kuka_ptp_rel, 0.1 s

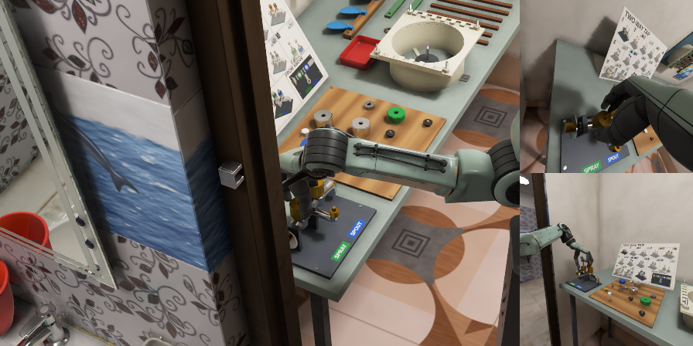R joints -98 10 100 -34 -94 60, 118 516 106, 0 0 -100, 87 50 0, 42, tips 19 26 149, 31 87 150, 8 87 150, -13 49 80. Torso joints 789. Camera -1084 283 1347, 71 18 -68, 15 -98 -10

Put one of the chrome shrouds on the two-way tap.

PTP_REL {A1 0.06, A2 0.52, A3 1.70, A4 -0.12, A5 -1.80, A6 -1.30}
GRIP(51.9)
